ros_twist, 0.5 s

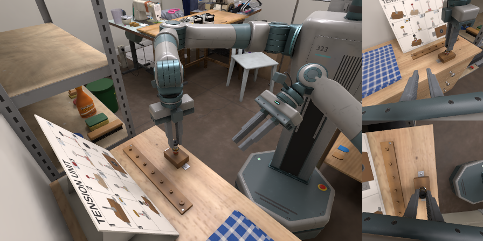R 636 -349 87, 0 0 -100, -89 45 0, 20. L 571 -147 145, 65 -41 -64, -53 -85 0, 24. Base. Camera 1024 -1 600, -60 -49 -63, -60 80 -4

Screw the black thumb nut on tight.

right_twist: {linear: {x: 0.000, y: 0.000, z: 0.000}, angular: {x: 0.00, y: 0.00, z: 0.99}}
right_gripper: {position: 0.035}
left_twist: {linear: {x: 0.000, y: 0.000, z: 0.000}, angular: {x: 0.00, y: 0.00, z: 0.00}}
left_gripper: {position: 0.024}
cmd_vel: {linear: {x: 0.000, y: 0.000}, angular: {z: 0.000}}
